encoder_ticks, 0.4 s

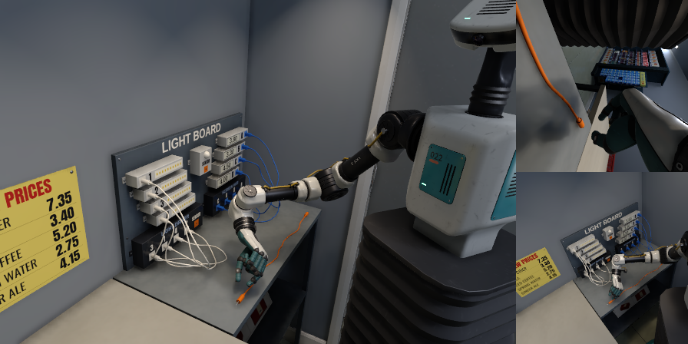R joints -1 42 95 101 -81 -144, 393 -267 56, 61 47 -64, -59 80 3, 11, tips 15 28 124, 15 65 125, 6 43 75, -10 40 67, -21 39 60. Torso joints 457. Base. Camera 702 440 701, -39 -84 -38, -92 40 6
2038,2521,3129,3199,1123,415,11,15,28,124,15,65,125,6,43,75,-10,40,67,-21,39,60,457,0,0,2048

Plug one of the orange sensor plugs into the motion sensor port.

2068,2495,3094,3185,1058,388,11,15,28,124,15,65,125,6,44,74,-10,40,67,-21,39,59,457,0,0,2048
